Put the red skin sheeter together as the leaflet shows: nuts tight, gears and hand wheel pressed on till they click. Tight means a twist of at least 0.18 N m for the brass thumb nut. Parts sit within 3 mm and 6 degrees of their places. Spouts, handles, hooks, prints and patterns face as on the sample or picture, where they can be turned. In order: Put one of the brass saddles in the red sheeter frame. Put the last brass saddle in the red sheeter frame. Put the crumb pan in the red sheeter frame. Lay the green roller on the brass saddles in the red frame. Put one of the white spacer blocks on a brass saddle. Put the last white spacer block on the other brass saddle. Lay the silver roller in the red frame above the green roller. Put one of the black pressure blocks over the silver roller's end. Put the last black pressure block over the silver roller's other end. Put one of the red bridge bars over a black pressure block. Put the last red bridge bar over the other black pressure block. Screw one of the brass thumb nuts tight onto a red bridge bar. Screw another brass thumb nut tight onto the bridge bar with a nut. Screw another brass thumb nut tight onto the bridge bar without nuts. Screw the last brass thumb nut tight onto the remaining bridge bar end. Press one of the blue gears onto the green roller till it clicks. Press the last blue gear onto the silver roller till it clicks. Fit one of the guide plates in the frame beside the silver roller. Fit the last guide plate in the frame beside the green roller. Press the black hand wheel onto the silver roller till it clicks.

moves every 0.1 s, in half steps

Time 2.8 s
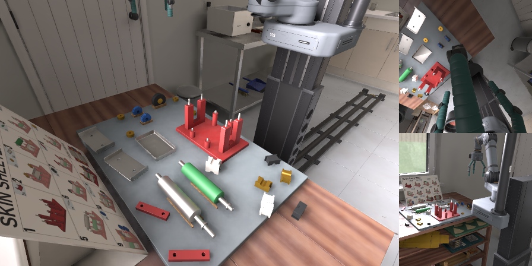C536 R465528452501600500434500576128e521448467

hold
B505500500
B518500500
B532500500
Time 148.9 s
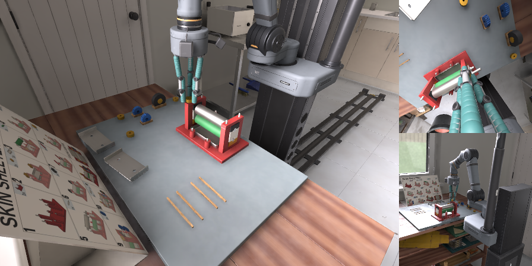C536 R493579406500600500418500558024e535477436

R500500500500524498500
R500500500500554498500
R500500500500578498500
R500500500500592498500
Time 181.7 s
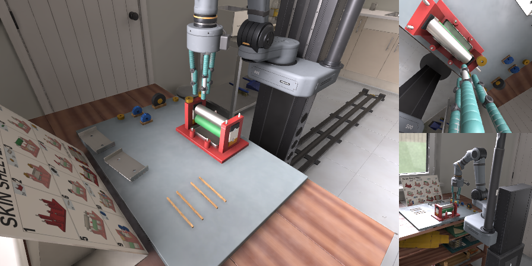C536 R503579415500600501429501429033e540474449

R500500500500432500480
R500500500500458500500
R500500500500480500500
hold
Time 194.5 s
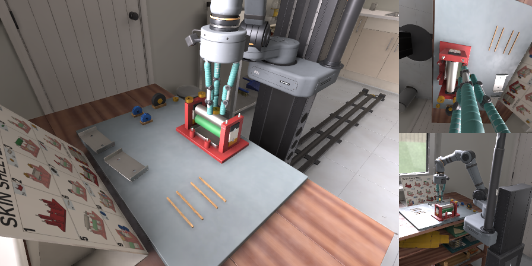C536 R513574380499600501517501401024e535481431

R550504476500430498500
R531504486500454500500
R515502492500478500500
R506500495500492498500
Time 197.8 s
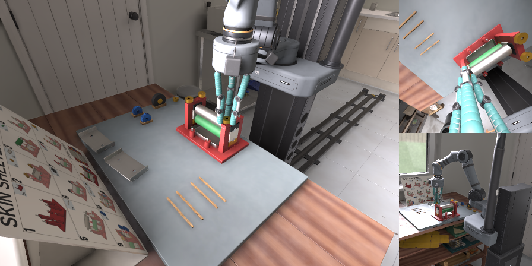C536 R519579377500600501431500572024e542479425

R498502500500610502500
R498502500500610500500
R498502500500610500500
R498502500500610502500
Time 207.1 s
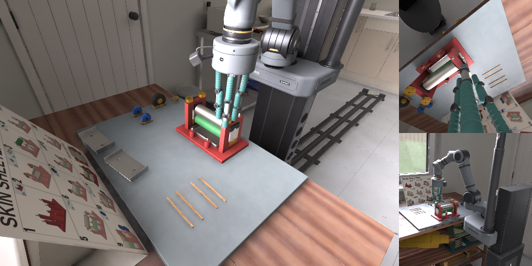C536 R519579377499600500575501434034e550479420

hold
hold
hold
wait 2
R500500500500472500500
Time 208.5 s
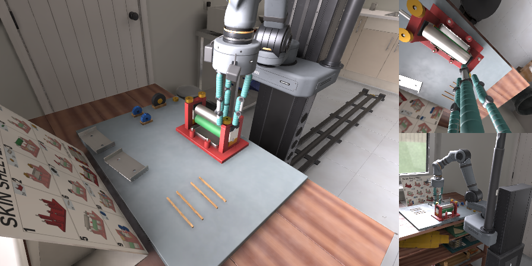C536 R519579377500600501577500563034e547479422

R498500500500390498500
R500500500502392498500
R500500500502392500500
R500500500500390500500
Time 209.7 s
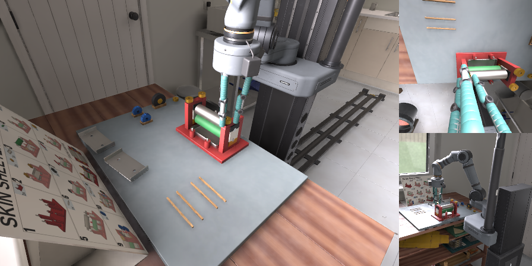C536 R519579377500600501400500498034e540480425

R500500500500390500500
R500500500500392500500
R500500500500392500500
R500500500502390500500
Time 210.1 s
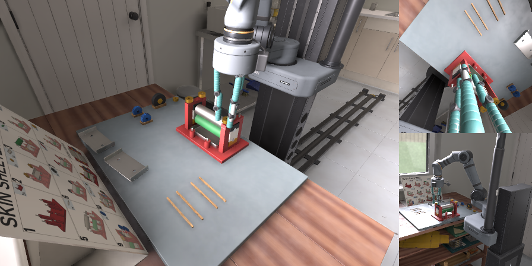C536 R519579377499600501434500425034e539481427

R500500500502390500500
R500500500502392498500
R500500500500394498500
R500500500500408500500
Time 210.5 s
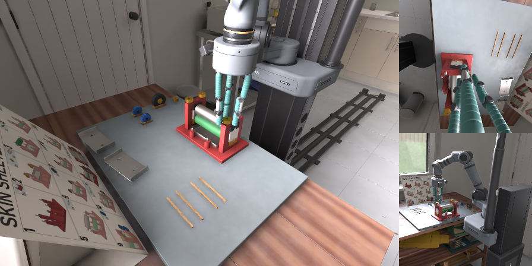C536 R519579377500600501509501400034e538481427

R500500500500430500479
R500500500500456500500
R500500500500478500500
hold
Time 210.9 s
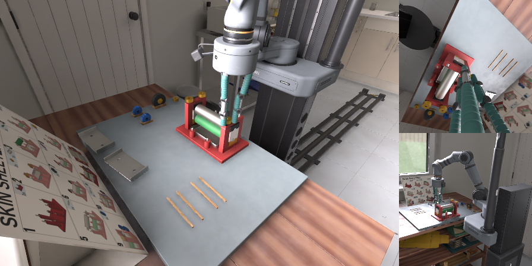C536 R519579377500600501545501411024e537482428

hold
R500500500500500500500
hold
hold
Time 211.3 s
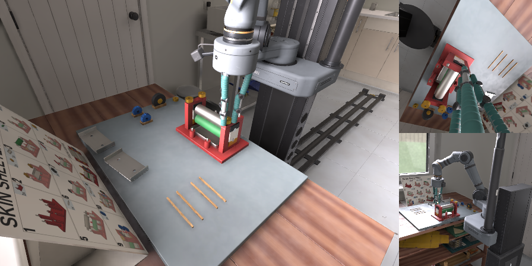C536 R519579377500600501545501411023e537482428

R500500500500528500500
R500500500500558500500
R500500500500584500500
R498500500500600500500
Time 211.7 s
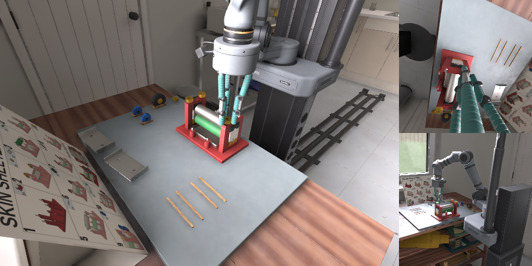C536 R519579377500600501508501400023e538481427

R498500500500606500500
R498500500500608502500
R500500500500610502500
R500500500498610502500
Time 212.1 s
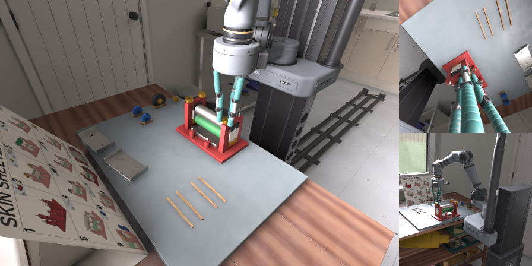C536 R519579377500600501433501426023e539481426

R498500500500610502500
R498500500500610502500
R498500500500608502500
R498500500500608502500
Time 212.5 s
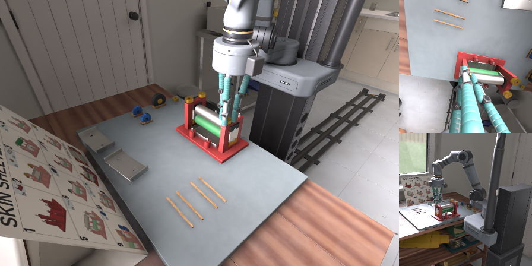C536 R519579377500600501400500498023e540480425

R498500500500610502500
R498500500500610502500
R498500500500610502500
R498500500500608502500
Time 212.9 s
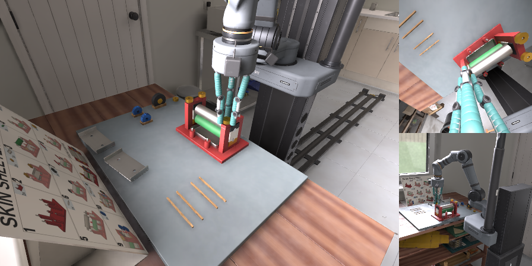C536 R519579377501600501431500573023e542480424

R498500500500608502500
R498500500500610502500
R498500500500610502500e506498499
R498500500500608502500
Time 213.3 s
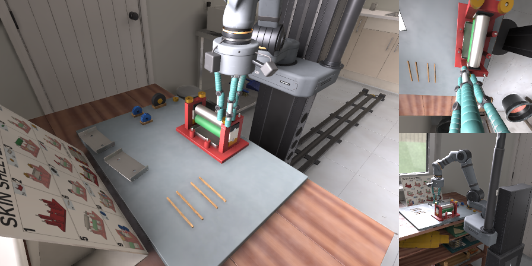C536 R519579377501600500507499600023e543479424

R498500500500608502500
R498498500500610502500
R498498500500610502500
R498498500500610502500
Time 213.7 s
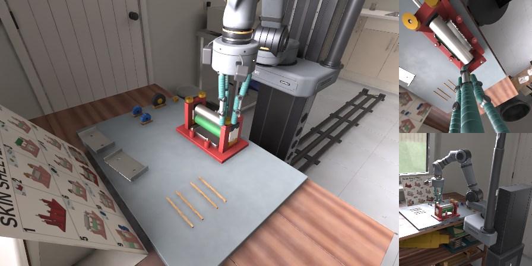C536 R519579377501600500578499563023e546479423

R498498500500608502500
R498498500500608502500
R498498500500610502500
R498498500500606502500
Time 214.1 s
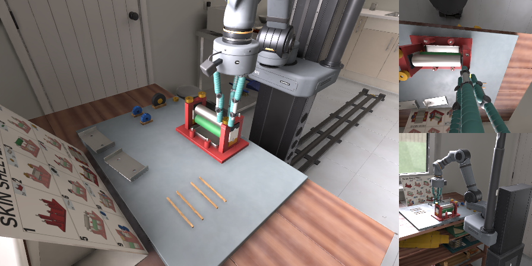C536 R519579377500600500599500486023e548479421

R498498500500590502500
R498498500500570502510
R498498500502544500500
R500500500502522500500
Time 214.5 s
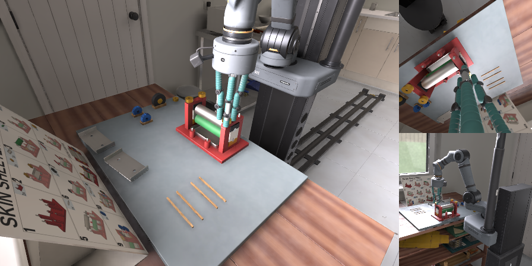C536 R519579377500600500578500437032e550479420

R502502500500508500500
hold
hold
hold
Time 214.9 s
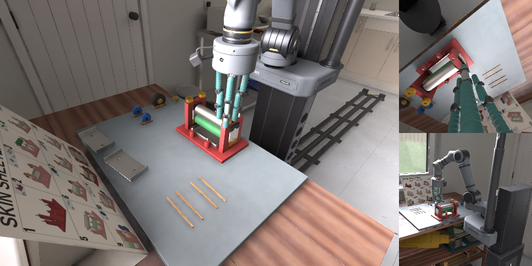C536 R519579377500600500575500434034e550479420

R500500500500474500500
R500500500500444500500
R500500500500420500500
R500500500500404500500
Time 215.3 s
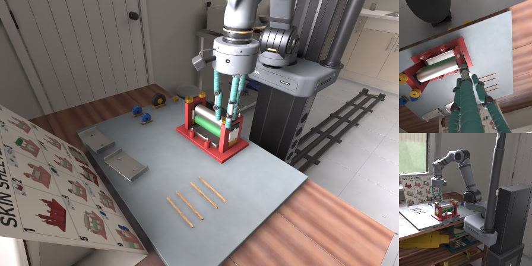C536 R519579377500600500594500466034e549479420

R500500500502396500500
R500500500502394500500
R500500500500394500500
R500500500500394498500
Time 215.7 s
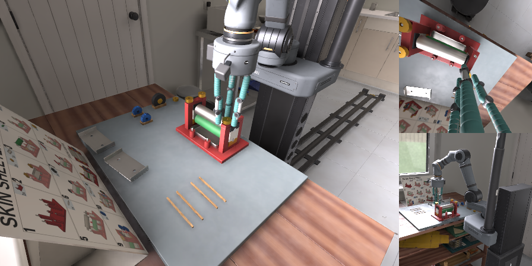C536 R519579377499600501590500543034e547479422

R500500500500396498500
R500500500500396498500
R500500500500394500500
R500500500500394500500
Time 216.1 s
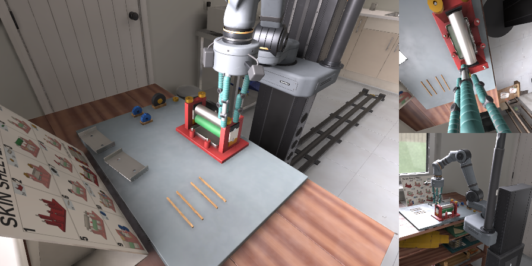C536 R519579377500600501533499594034e545479423

R500500500500396500500
R500500500502396498500
R500500500502394498500
R500500500500394500500
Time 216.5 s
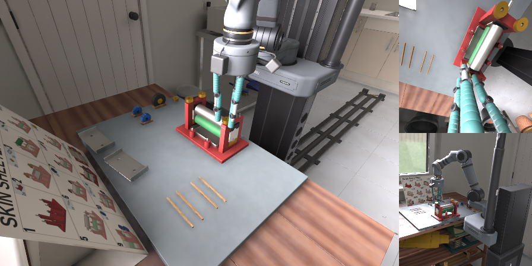C536 R519579377500600501456499590034e543479424

R500500500500396500500
R500500500500396500500
R498500500500394498500
R500500500502394498500
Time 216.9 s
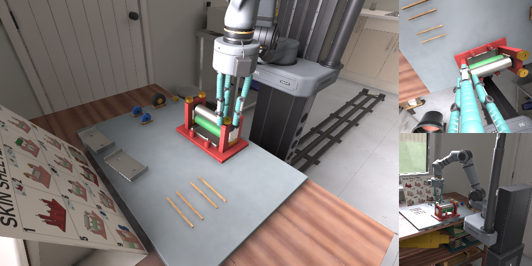C536 R519579377500600501405499531034e541480425

R500500500502396500500
R500500500500396500500
R500500500500394500500
R500500500500394500500
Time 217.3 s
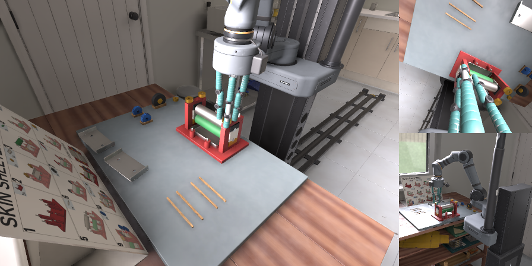C536 R519579377499600501411500454034e540480426

R500500500502394500500
R500500500502398500500
R500500500500414498500
R500500500500432498480
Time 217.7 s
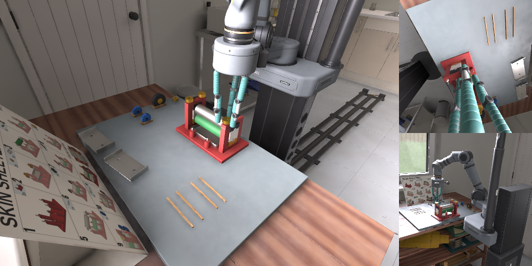C536 R519579377499600501465501406034e538481427

R500500500500456500500
R500500500500478500500
hold
hold
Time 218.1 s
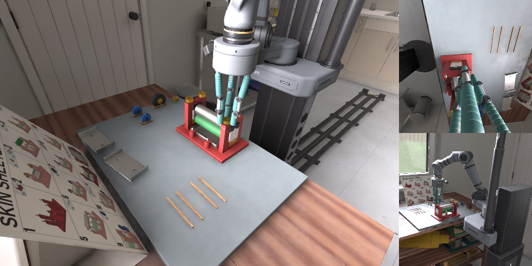C536 R519579377500600501487501401024e538481427

hold
hold
R500500500500526500500
R500500500500556500500
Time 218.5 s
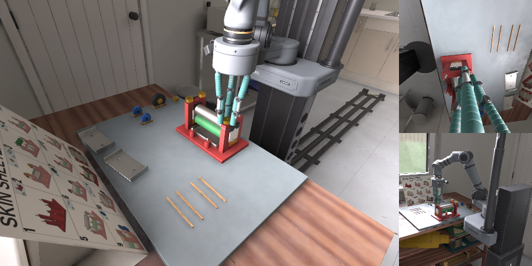C536 R519579377500600501479501402024e538481427

R500500500500580500500
R498500500500594500500
R498500500500600500500
R500500500500602500500
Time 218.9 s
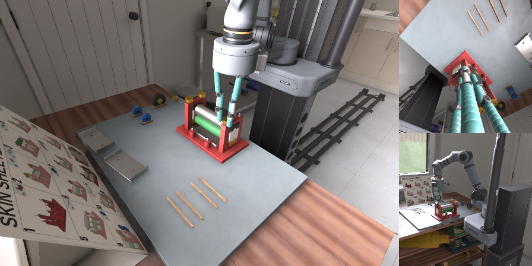C536 R519579377500600501423501437024e539481426

R500500500500604502500
R500498500500604502500
R500498500500604502500
R498498500500604502500
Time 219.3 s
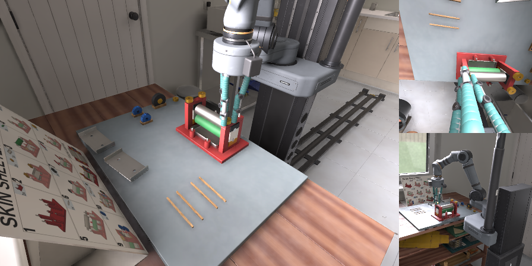C536 R519579377500600501400500510024e540480425

R498498500500604502500
R500498500500602502500
R500498500500602502500
R500498500500604502500
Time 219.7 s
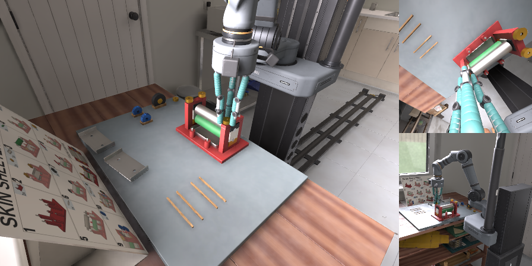C536 R519579377501600501436500577024e542480424

R500498500500604502500e504498500
R498498500500604502500
R498498500500604502500
R498498500500604502500
